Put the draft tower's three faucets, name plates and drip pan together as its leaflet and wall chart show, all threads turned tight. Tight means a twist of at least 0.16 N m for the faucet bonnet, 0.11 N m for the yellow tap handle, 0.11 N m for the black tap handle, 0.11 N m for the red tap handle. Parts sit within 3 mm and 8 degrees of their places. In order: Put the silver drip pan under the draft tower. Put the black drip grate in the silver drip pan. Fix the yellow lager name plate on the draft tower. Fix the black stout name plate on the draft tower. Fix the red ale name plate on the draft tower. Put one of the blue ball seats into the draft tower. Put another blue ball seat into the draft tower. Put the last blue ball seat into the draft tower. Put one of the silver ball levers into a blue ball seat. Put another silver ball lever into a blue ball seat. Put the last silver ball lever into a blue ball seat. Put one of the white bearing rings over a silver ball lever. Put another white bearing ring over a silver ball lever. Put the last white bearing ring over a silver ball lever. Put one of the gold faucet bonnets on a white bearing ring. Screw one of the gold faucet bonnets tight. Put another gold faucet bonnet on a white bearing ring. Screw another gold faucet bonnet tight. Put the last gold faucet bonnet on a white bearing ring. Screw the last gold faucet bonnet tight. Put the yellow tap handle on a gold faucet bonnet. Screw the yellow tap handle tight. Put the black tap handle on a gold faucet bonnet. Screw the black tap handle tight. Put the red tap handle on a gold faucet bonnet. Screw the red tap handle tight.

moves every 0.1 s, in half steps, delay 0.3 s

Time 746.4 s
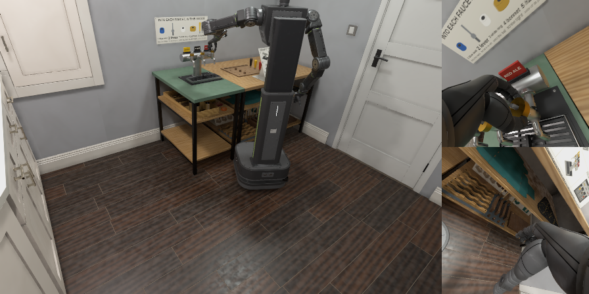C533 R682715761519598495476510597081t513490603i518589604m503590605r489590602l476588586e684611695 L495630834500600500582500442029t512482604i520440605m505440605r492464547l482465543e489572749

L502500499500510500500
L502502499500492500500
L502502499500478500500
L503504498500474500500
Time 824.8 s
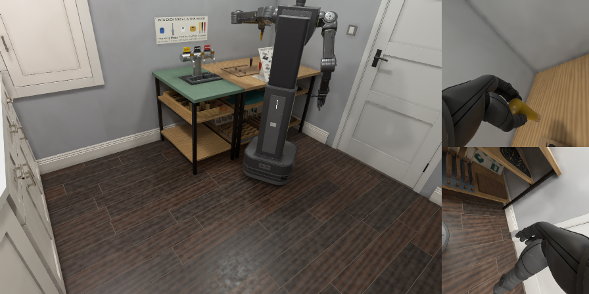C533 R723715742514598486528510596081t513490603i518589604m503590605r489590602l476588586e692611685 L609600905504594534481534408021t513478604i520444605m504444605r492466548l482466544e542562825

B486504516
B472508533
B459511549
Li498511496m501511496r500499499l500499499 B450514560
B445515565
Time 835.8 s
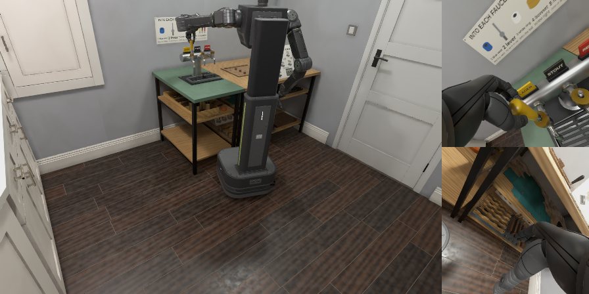C533 R637715748520598498461510591081t513490603i518589604m503590605r489590602l476588586e649611683 L452608803500600500568500427025t513480605i520443605m505443605r491467555l482467550e448563713

Lt502477492i499511497m500510496r500500497
Li498511496m500511496l501500498
Lt502478493i498513496m499512496r500500498l501499498
Lr500500498
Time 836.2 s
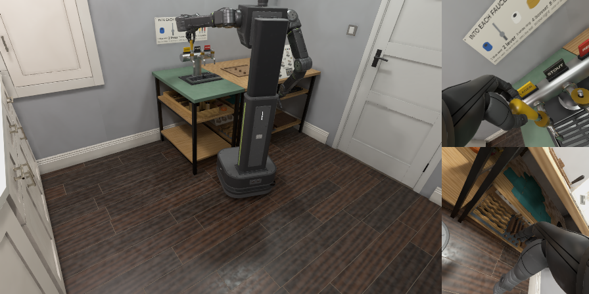C533 R637715748520598498461510591081t513490603i518589604m503590605r489590602l476588586e649611683 L452608803500600500568500427022t513478604i520443606m505443605r492466554l482467549e447563713

Lr500500498l500500498
L504498498500508500500
L504498498499546498500r500500498l500500498
L504500498499590498500
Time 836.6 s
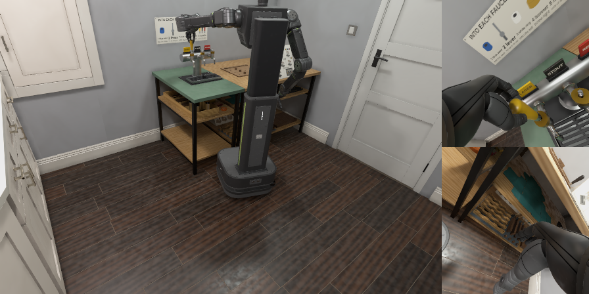C533 R637715748520598498461510591081t513490603i518589604m503590605r490590602l476588586e649611683 L452608803500600500568500427021t513478605i520444605m504444605r492466551l483467546e447563713

L501500497499624498500e487482457
L501498497502638499500t501477492r500499499l500499499
L497498499504640498500
L496498502505640497500
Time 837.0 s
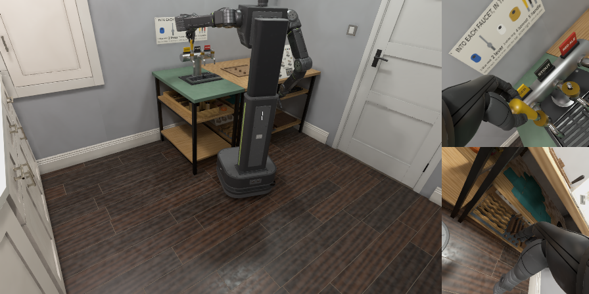C533 R637715748520598498461510591081t513490603i518589604m503590605r489590602l476588586e649611683 L453608803500600498542498409021t514478605i520444605m504444605r492467549l482467544e447562710

L499498503504642498500
L503498501504636495500r500499499l500499499
L504498500504600495500
hold
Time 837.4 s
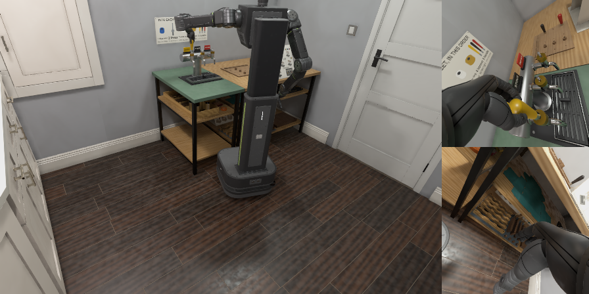C533 R637715747520598498461510591081t513490603i518589604m503590605r489590602l476588586e649611683 L452608803499600498463498407021t514478605i520444605m504445605r492466548l482466544e446561708

hold
Lt500477492r499499499
L504498498
hold
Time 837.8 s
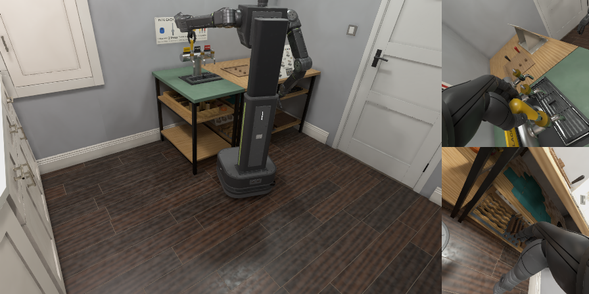C533 R637715748520598498461510591081t513490603i518589604m503590605r489590602l476588586e649611683 L452608803501600500421501438021t514478605i520444605m504444605r492465547l482465543e450564719

Lt500488497i499506498m501506498
Lt501500500i500500501m500501500r501500500
Lt500501500i500499500m500499500
Lt500501500i500498500m499498500
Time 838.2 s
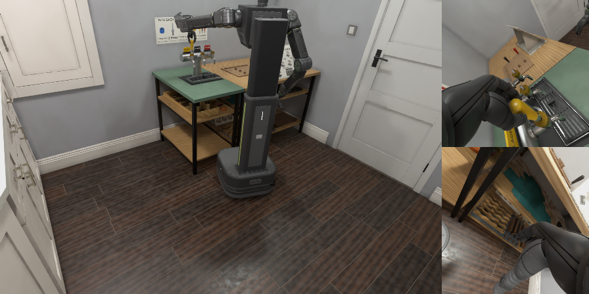C533 R637715747520598498461510591081t513490603i518589604m503590605r490590602l476588586e649611683 L452608803501600500421500439021t513478605i520444605m504444605r491464547l481465543e450564720

Lt500501500m500498500
Lt500502500i500497500m500497500
Lt499506500i500494500m500494500r499500502l500501503
Lt499505500m501495500r499501503
Lr500502506l501502505
Ll500501503
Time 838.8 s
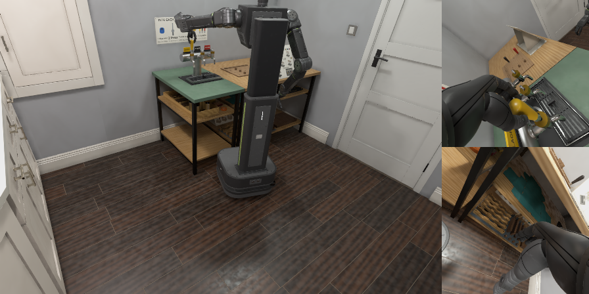C533 R637715747520598498461510591081t513490603i518589604m503590605r489590602l476588586e649611683 L452608803501600500421500439027t514481605i520441606m504441606r492464547l482465543e450564720

Lr500500503l500500502
Lr500500502l500500501
L501498497500476500500r500500502l500500501
L499498498499432503500e476484442
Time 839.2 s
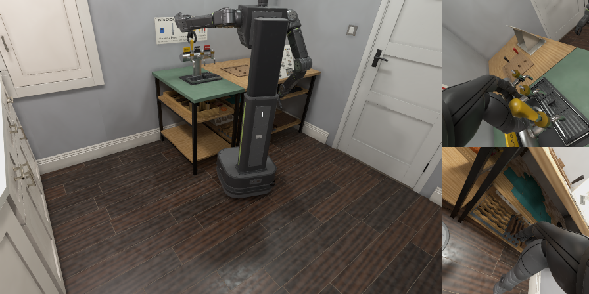C533 R637715747520598498461510591081t513490603i518589604m503590605r489590602l476588586e649611683 L452608803501600500421500439037t513486605i520436606m505436606r492466552l482467547e450564720

L499498498499390503500l501500501
L501496497500368500500r500500501l501501501
L504496495504360498500l501500501
L506496499504360500500l500500501
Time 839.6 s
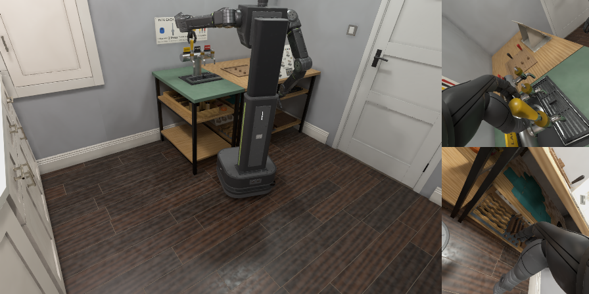C533 R637715748520598498461510591081t513490603i518589604m503590605r490590602l476588586e649611683 L452609804500600499430499429037t513486605i520436606m505436606r492466555l481467549e449564717

L505496502505360502500
L505494504505358502500
L502494504505380502500
L501492502504424503500
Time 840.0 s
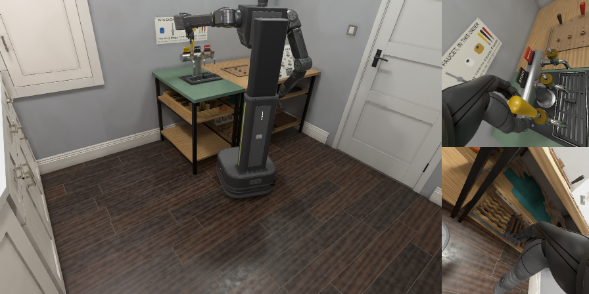C533 R637715747520598498461510591081t513490603i518589604m503590605r490590602l476588586e649611683 L452609803500600497511497401037t513486605i520436606m505436606r492466556l482467550e446560707

L500494500502466504500
L502496499
hold
hold
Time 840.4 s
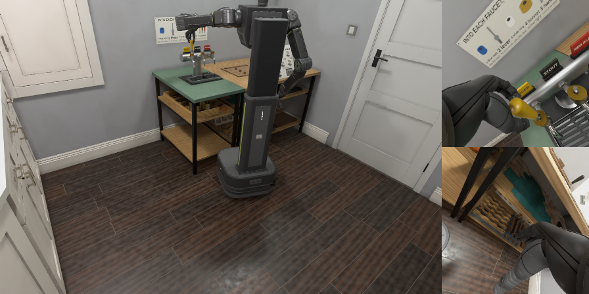C533 R637715748520598498461510591081t513490603i518589604m503590605r489590602l476588586e649611683 L452609803501600500565499424037t513486605i520436606m505436606r492466556l482467550e447562712

L503498501t500496500i500504500m500504500
L504498500t500494500i500506500m500506500
L504498500t500494500i500506500
Lt500494500i500506500m500506500
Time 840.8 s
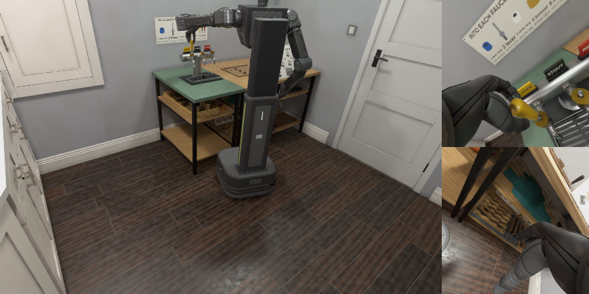C533 R637715747520598498461510591081t513490603i518589604m503590605r489590602l476588586e649611683 L452608803500600500568500427037t513486605i520436606m505436606r492466556l482467550e447562713

Lt500495500i500506500m500506500
L502498499500508500500t500499500m500501500
L502500499500546500500t500490498i499504499m500504498r500500499l500500499
L503500496500590500500t501481494i498507497m500507496r500500497l500500498
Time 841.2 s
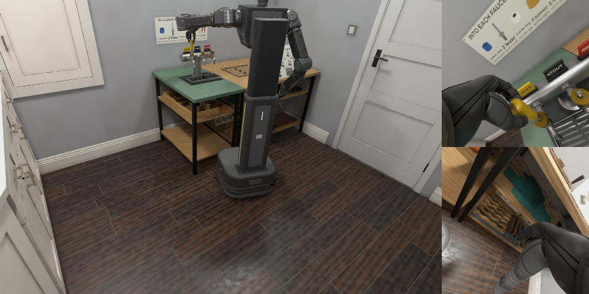C533 R637715748520598498461510591081t513490603i518589604m503590605r490590602l476588586e649611683 L452608804500600500568500427025t513480605i520442606m505442606r492466556l482467550e447562713

L502500495500624500500t502475491i498510496m500510495l501500498
L499498494502638499500l501500498
L498498496504640498500t501478492i499511496r500500498l501500498
L497498499504640498500t501479493r500500498e508504532
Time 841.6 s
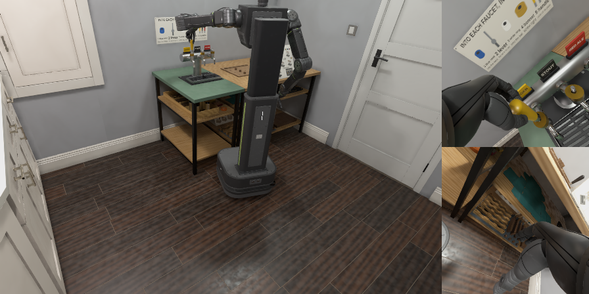C533 R637715748520598498461510591081t513490603i518589604m503590605r489590602l476588586e649611683 L453609804500600498542499409022t513479605i520444605m505444605r492466554l482467549e446561708

L498498501504642498500m499511496r500500498l500500498
L501496502503636496500
L505496502504598495500i498511497r500500498l500500498
L506496499503554496500
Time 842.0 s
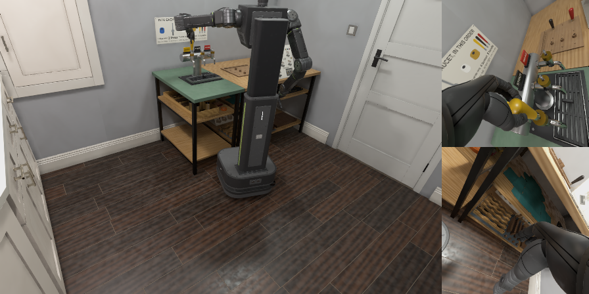C533 R637715747520598498461510591081t513490603i518589604m503590605r489590602l476588586e649611683 L452609803499600498473498404021t514478604i521444605m506444605r492466552l483467547e446561708

L505496497
Lt500478492r500499498l500499499
hold
hold
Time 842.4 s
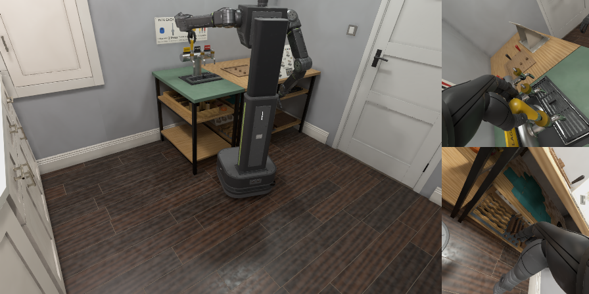C533 R637715748520598498461510591081t513490603i518589604m503590605r489590602l476588586e649611683 L452609804500600500421500438021t514478604i521444605m505444605r492466549l482467545e450563720

hold
Lt500479493r499499499l500499499
L502496499
hold
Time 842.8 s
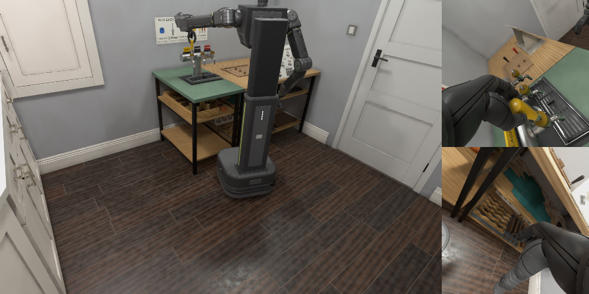C533 R637715747520598498461510591081t513490603i518589604m503590605r489590602l476588586e649611683 L452609803500600500421500439021t513478604i521444605m505444605r492465548l482466544e450563720

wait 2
Lt500489497i499506499m500505498
Lt500499500i500501500m500501500
Lt500501500i500499500m500499500
Lt500501500i500498500m500498500
Lt500501500i500498500m500498500
Lt500502500i500497500m500497500
Lt500506500i500494500m500494500r500500502l500501503
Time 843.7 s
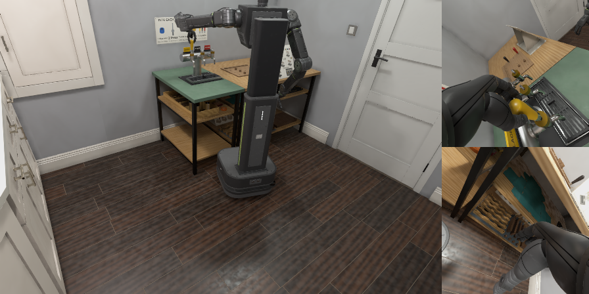C533 R637715747520598498461510591081t513490603i518589604m503590605r489590602l476588586e649611683 L452608803500600500421500439025t513480605i521443605m505443605r491465547l482465543e450563720

Lt499505500i499495500m500495500r500501503
Lr501502504l500502505
Lr500501505
L502498499500476500500l500500502
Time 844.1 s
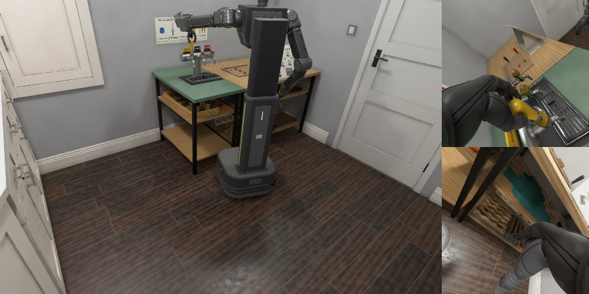C533 R637715747520598498461510591081t513490603i518589604m503590605r490590602l476588586e649611683 L452608803500600500421500439031t513482605i521439605m505439605r491465548l482465543e450563720

L501498497500430500500m501500500r500499503l501500501
L501498497498390501500r500500502l501500501
L500496496500368500500
L503496496503362501500l500500501e481472442
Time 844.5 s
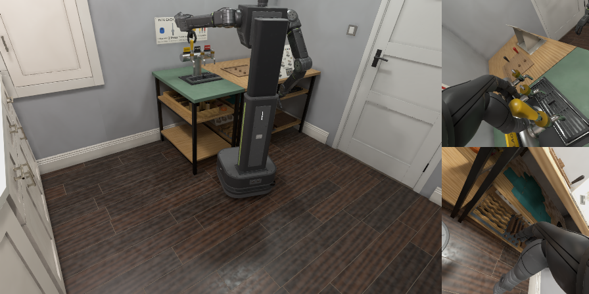C533 R637715748520598498461510591081t513490603i518589604m503590605r489590602l476588586e649611683 L452608804500600500422500437037t513486605i520436605m505436605r492466553l481467548e450563720

L506496499504360500500l500500501
L507496501505358502500
L506496503505358502500
L502494504506380503500
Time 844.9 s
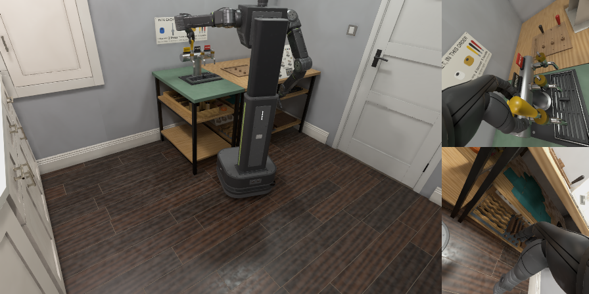C533 R637715747520598498461510591081t513490603i518589604m503590605r489590602l476588586e649611683 L451609803500600497491497400037t513486605i520436605m506436605r492466555l482467549e445559707

L499494503504424503500
hold
hold
hold
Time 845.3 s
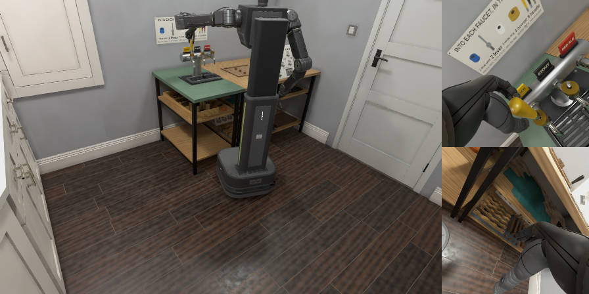C533 R637715748520598498461510591081t513490603i518589604m503590605r489590602l476588586e649611683 L452609803501600499556498417037t513486605i520436605m506436605r492466555l482467550e446560711

L503498496501500502500
hold
hold
L503498501t500497500i500503500m500503500
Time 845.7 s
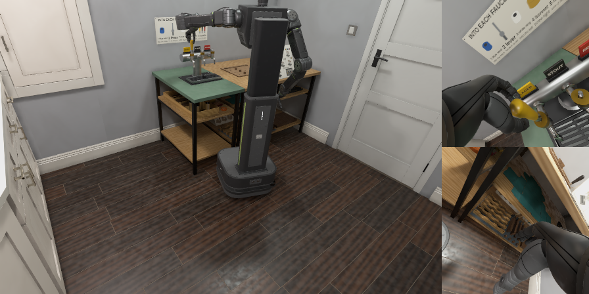C533 R637715747520598498461510591081t513490603i518589604m503590605r489590602l476588586e649611683 L452608803501600500568500427037t513486605i520436605m506436605r492466555l482467550e447561713

Lt500495500i500505500m500505500
L503498501t500495500i500505500m500505500
Lt500495500i500506500m500505500
Lt500495500i500506500m500506500
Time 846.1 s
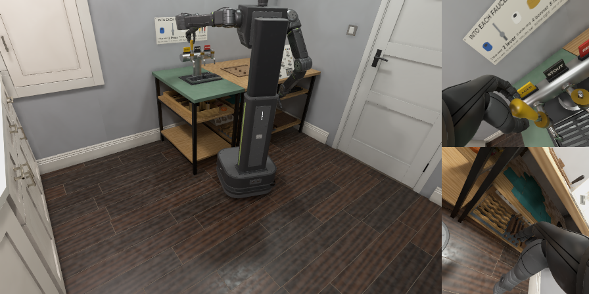C533 R637715748520598498461510591081t513490603i518589604m503590605r489590602l476588586e649611683 L452608804500600500568500427034t513485605i520438605m506437605r492466555l482467550e447561713

L504498498500508500500t500495500i500506500m500506500
L503500496500546500500t500498499i500502499m500501499
L503500496499590498500t501489497i499504498m499503498r500500499l500500499
L502500495500624500500t501480494i499508497m499507497r500500497l500500498
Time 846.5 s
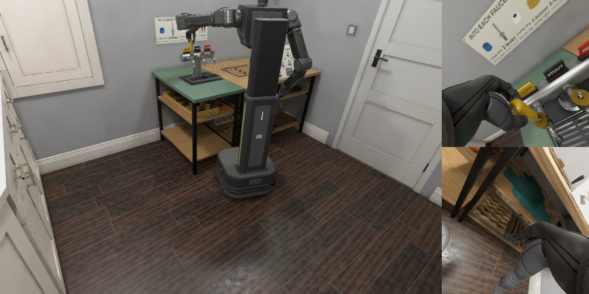C533 R637715748520598498461510591081t513490603i518589604m503590605r489590602l476588586e649611683 L452608804500600500568500427025t513480605i520443606m506443606r492466555l482467550e447561713

L499498494502638499500t502476492i498511497m499510496l501500498
L498498496504642498500t501478493l501499498
L497496499504642498500i498512497r500500498l501499498
L499496503504642498500r500500498e520514564
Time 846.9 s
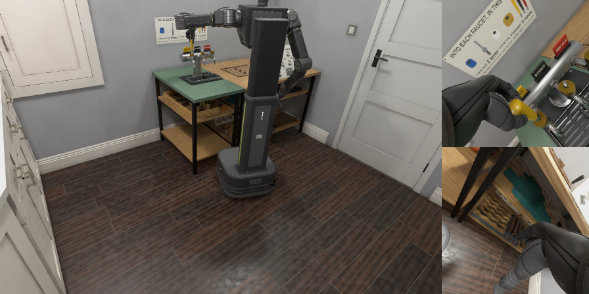C533 R637715747520598498461510591081t513490603i518589604m503590605r489590602l476588586e649611683 L453609804500600498533498406022t513479604i520444605m505444605r492466554l482467549e446560708

L501496502505636497500r500500498l500500498
L505496502504598495500
L506496499503554496500t500478493r500500498l500500498
hold
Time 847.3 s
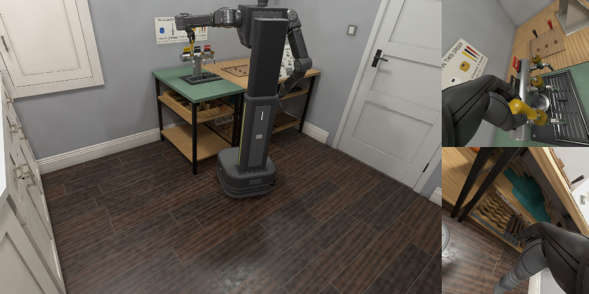C533 R637715747520598498461510591081t513490603i518589604m503590605r489590602l476588586e649611683 L452609803499600498445498417021t513478604i520445605m504444605r492466551l482466546e448562715

hold
Lr500499498l500499499
hold
Lt500489497i499506498m500505498r500500499
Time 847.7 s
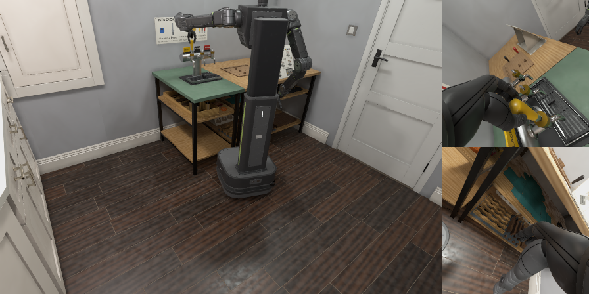C533 R637715748520598498461510591081t513490603i518589604m503590605r489590602l476588586e649611683 L452609803500600500421500439021t513478604i520445605m504444605r492466549l482466544e450563720

Lt501500500i500501500m500501500r500501501l500501501
Lt500501500i500499500m500499500
Lt500501500i500498500m500498500
L502498499t500501500i500498500m500497500
Lt500502500i500497500m500497500
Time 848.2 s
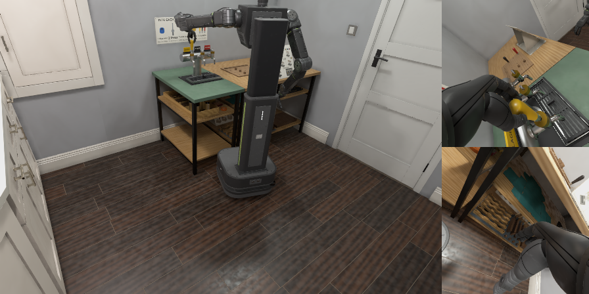C533 R637715748520598498461510591081t513490603i518589604m503590605r489590602l476588586e649611683 L452608803500600500421500439024t513480605i520444606m504444605r492466548l482466544e450562720

Lt499506500i500493500m500494500r500500503l500500501
Lt499505500i500494500m501495500l500500503
Lt500503500r500501503
Lr500499503l500500503
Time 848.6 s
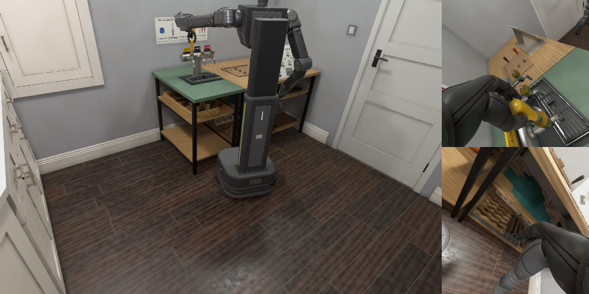C533 R637715747520598498461510591081t513490603i518589604m503590605r489590602l476588586e649611683 L452608803500600500421500439029t513482605i520441606m504440605r492467549l482466544e450562720

L501498497500474500500r500499503
L499498498501430502500r500499503l501501502
L501500497501390502500l501501502
L503498496501368502500e473474424
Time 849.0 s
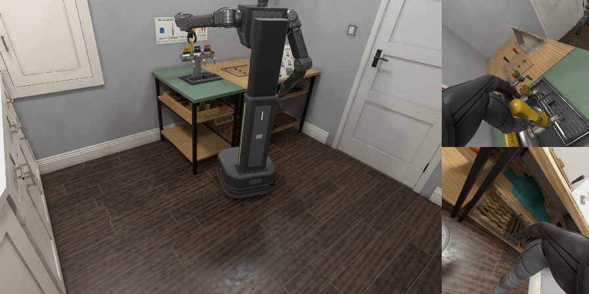C533 R637715748520598498461510591081t513490603i518589604m503590605r490590602l476588586e649611683 L452608804500600500421500439038t513486605i520436606m505436605r492467553l481466548e450562721

L504496495502362499500
L506496499504360498500
L505496502504360500500
L504496503504358503500
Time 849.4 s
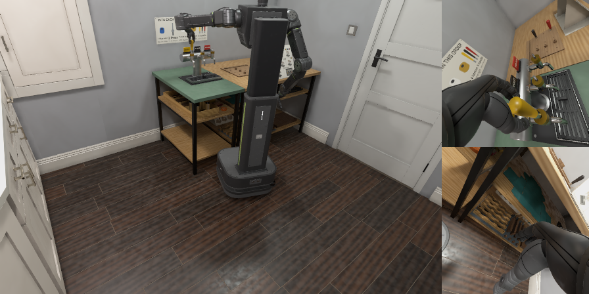C533 R637715747520598498461510591081t513490603i518589604m503590605r489590602l476588586e649611683 L451609803499600498471497404038t513486605i520435606m505436605r492466555l482467550e446561710

L502494504505382504500
L501494502505424504500
L500496500
hold
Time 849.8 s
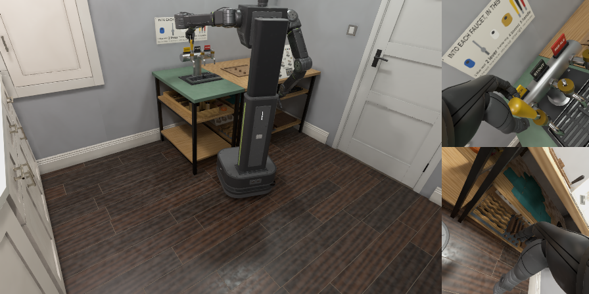C533 R637715748520598498461510591081t513490603i518589604m503590605r490590602l476588586e649611683 L452609803501600499556498417038t513486605i520435606m505436605r492466555l482467550e446560711

hold
hold
hold
hold
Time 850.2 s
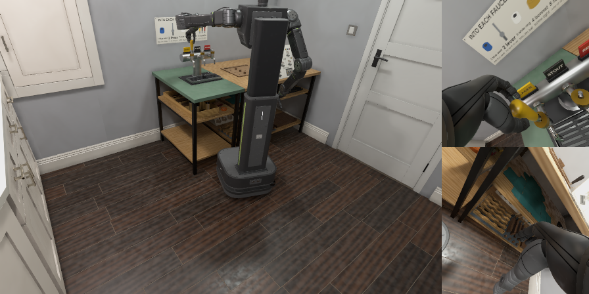C533 R637715748520598498461510591081t513490603i518589604m503590605r490590602l476588586e649611683 L452608804500600500568500427038t513486605i520435606m505436605r492466555l482467550e447560713

L503500496
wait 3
L502498499t500497500i500504500m500503500
L503498501t500495500i500506500m500505500
Lt500495500i500506500m500505500
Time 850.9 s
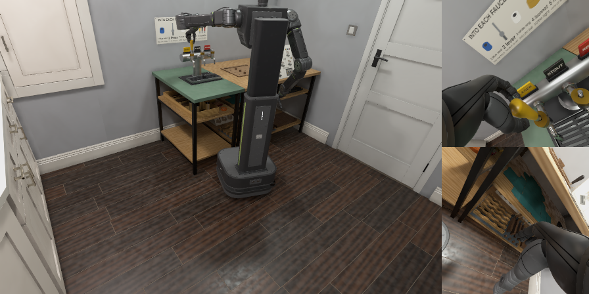C533 R637715748520598498461510591081t513490603i518589604m503590605r489590602l476588586e649611683 L452609803500600500568500427038t513486605i520435606m505436605r492466555l482467550e447560713

Lt500495500i500506500m500505500
Lt500496500i500506500m500505500
L502498499500508500500t500495500i500507500m500505500
L503500496500546500500t499500500i500501500m500505500e490488473
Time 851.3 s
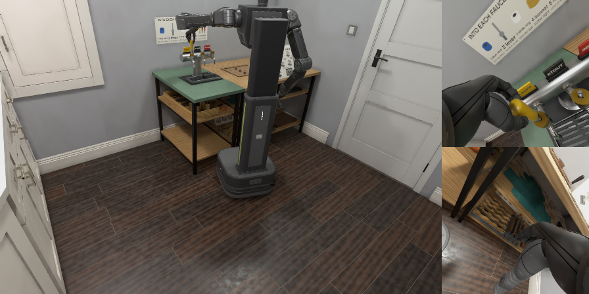C533 R637715748520598498461510591081t513490603i518589604m503590605r489590602l476588586e649611683 L452609804500600500568500427028t513481605i520441606m505441605r492466555l482467550e447561713

L503500496499590498500t500491498i499505498m500503499r500500499l500500499
L502500495499624498500t501481495i499509497m500506497r500500497l500500498
L500498496502638499500t502474492i498512496m500508496
L498498496504642498500t502476492m500509496l501500498
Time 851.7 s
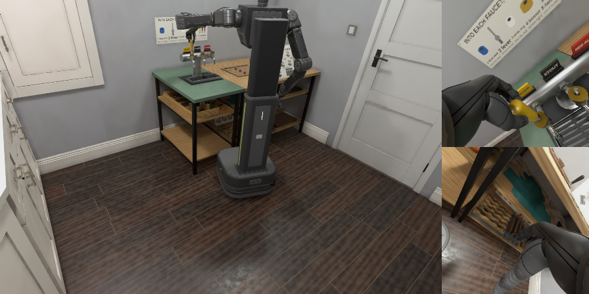C533 R637715748520598498461510591081t513490603i518589604m503590605r489590602l476588586e649611683 L452609804500600499557499418024t513482605i520445606m505445606r492466555l482467550e447560712

L497496499505642497500t501476492i498513496m500510496r500500498l501499498
L501496502505642497500r500500498
L504496503505636497500r500500498l500500498
L505496502504598495500
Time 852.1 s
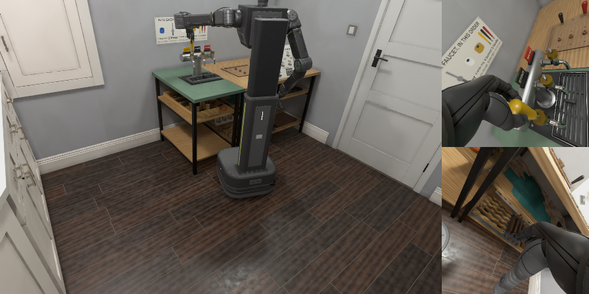C533 R637715747520598498461510591081t513490603i518589604m503590605r489590602l476588586e649611683 L452609803499600497473497404021t514479605i520445606m505445605r492466552l483467547e446559709

L506496499503554496500m499510496r500500498l500500498
hold
Lr499500498l500499498
hold
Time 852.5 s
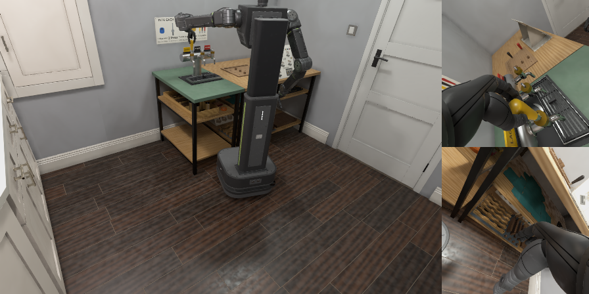C533 R637715748520598498461510591081t513490603i518589604m503590605r489590602l476588586e649611683 L452609803500600500424500436021t513479605i520445606m506445605r492466550l482467546e449562718

hold
Lr500499499l500499499
hold
L503496501
hold
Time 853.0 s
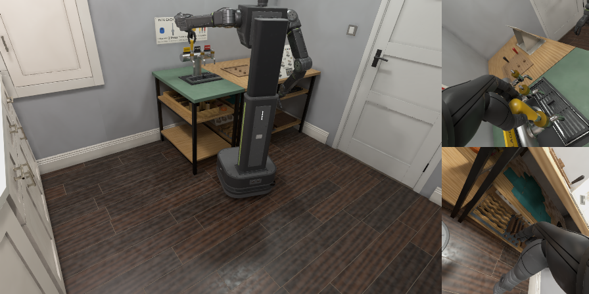C533 R637715748520598498461510591081t513490603i518589604m503590605r489590602l476588586e649611683 L452609803500600500421500439021t513479605i520445606m505445605r492465548l482465543e450562720

hold
Lr500499499
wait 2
Lt500488497i499507498m500505498
Lt500501500i500501500m500501500r500501500
Li500499500m500499500
